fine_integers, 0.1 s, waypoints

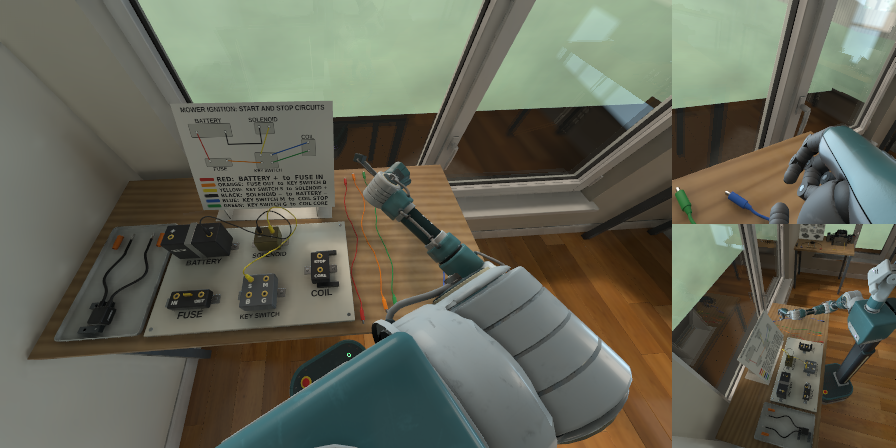R 504 -447 84, 46 -19 -87, 14 -95 28, 10, tips 18 30 107, 18 65 107, 6 44 74, -10 40 66, -21 39 60. Base. Head -29 57. Camera 113 -38 645, 47 -26 -84, -48 -88 0
50382,-44748,8350,28044,2947,6667,959,1783,2962,10667,1776,6480,10735,603,4362,7415,-980,4015,6597,-2134,3920,5990,0,0,0,-4993,10011

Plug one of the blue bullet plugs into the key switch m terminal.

51466,-47545,4757,30257,-989,7240,1045,1785,2954,10669,1771,6467,10731,596,4362,7407,-986,4016,6580,-2094,3900,5940,2,9,7,-4975,10004
